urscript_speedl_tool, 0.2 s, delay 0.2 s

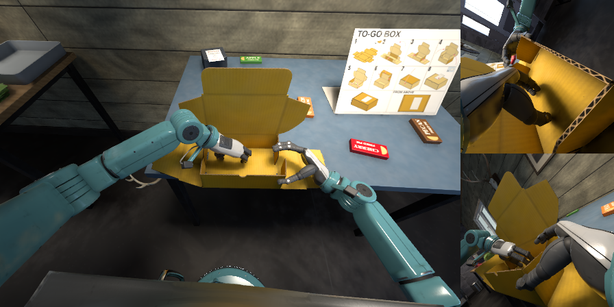R 144 453 299, -99 12 2, -1 -23 97, 88, tips 16 -11 122, 21 85 126, 7 99 125. L 6 507 349, 5 96 29, -100 3 8, 55, tips 14 -12 124, 21 -82 125, 4 -82 125. Base. Head 4 54. Camera 1325, 0 81 59, 100 0 0

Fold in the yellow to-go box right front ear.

speedl(in_tool([-0.007, -0.014, 0.003, 0.00, 0.00, 0.00]), a=5) # right
rq_move(0) # right
set_thumb([-0.003, -0.013, -0.005]) # right
set_index([0.000, 0.050, -0.015]) # right
set_middle([0.000, 0.027, -0.005]) # right
speedl(in_tool([0.000, 0.000, 0.000, 0.00, 0.00, 0.00]), a=5) # left
rq_move(116) # left
set_thumb([0.000, 0.000, 0.000]) # left
set_index([0.000, 0.000, 0.000]) # left
set_middle([0.000, 0.000, 0.000]) # left
set_base([0.000, 0.000, 0.00])
set_head([0.00, 0.00])
